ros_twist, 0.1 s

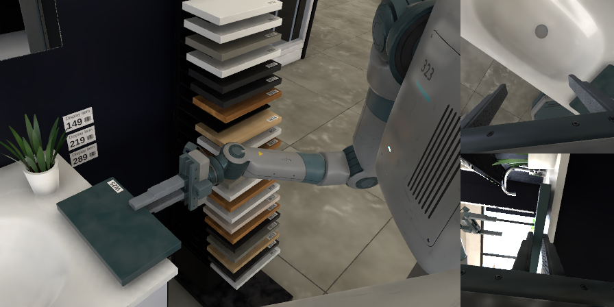R 526 -167 761, 76 65 -1, -1 0 -100, 18. L 713 119 959, 0 0 -100, 0 -100 0, 128. Camera 413 390 1343, -8 -79 -61, -99 2 10

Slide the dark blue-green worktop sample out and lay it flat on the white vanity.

right_twist: {linear: {x: 0.000, y: 0.000, z: 0.000}, angular: {x: 0.00, y: 0.00, z: 0.00}}
right_gripper: {position: 0.000}
left_twist: {linear: {x: 0.000, y: 0.000, z: 0.000}, angular: {x: 0.00, y: 0.00, z: 0.00}}
left_gripper: {position: 0.128}
